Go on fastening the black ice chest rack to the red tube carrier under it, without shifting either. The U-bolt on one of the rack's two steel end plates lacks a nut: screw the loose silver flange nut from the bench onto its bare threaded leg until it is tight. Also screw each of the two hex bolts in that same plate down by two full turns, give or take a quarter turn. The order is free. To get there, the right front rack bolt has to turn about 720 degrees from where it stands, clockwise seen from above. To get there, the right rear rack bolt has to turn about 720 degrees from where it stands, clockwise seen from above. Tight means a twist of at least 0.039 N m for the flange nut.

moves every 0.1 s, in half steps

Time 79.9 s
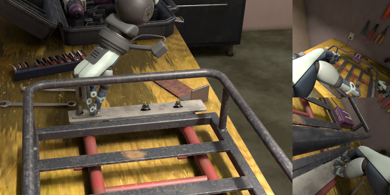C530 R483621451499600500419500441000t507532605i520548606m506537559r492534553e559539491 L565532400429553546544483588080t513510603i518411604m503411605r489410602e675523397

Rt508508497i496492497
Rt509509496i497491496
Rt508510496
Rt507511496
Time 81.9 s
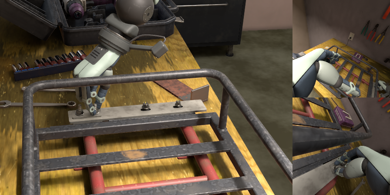C530 R483621451500600500419500441000t507532605i519549606m506537559r492534553e559539491 L565532400429553546544483588080t513510603i518411604m503411605r489410602e675523397

Ri497491496
Rt508510496i497490496
hold
Rt507511496
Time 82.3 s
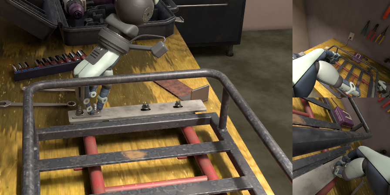C530 R483621451499600500419500441001t511530605i515550606m506537559r492534553e559539491 L565532400429553546544483588080t513510603i518411604m503411605r489410602e675523397

hold
Rt502498500i498503500
Rt501495500i498505500
Rt499496500i499505500
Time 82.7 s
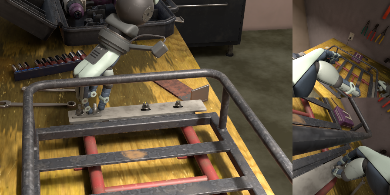C530 R484621451500600500419500441006t513527605i513553606m506537559r492534553e559539491 L565531400429553546544483588080t513510603i518411604m503411605r489410602e675523397

Rt495498500i504502500
Rt491501500i509499500
Rt489504500i510496500
Rt493506500i507495500
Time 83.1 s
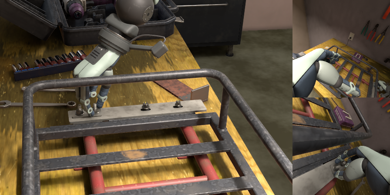C530 R483621451500600500419500441006t505526605i521553606m506537559r492534553e559539491 L565532400429553546544483588080t513510603i518411604m503411605r489410602e675523397

Rt499508499i501493499
Rt506511498i496490497
Rt509511498i495489497
Rt509506499i496493498
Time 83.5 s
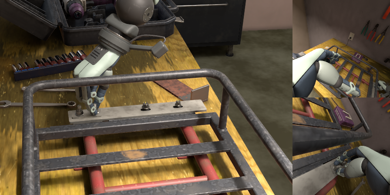C530 R484621451500600500419500441000t504534604i521547605m506537559r492534553e559539491 L565532400429553546544483588080t513510603i518411604m503411605r489410602e675523397

Rt509505499
Rt509506498i497493497
Rt509508498i497493497
Rt509509497i497492496
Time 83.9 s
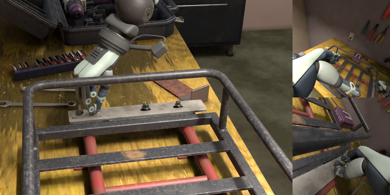C530 R483621451500600500419500441000t507531605i519548606m506537559r492534553e559539491 L565532400429553546544483588080t513510603i518411604m503411605r489410602e675523397

Ri497491496
Rt508510496
hold
Ri500489497
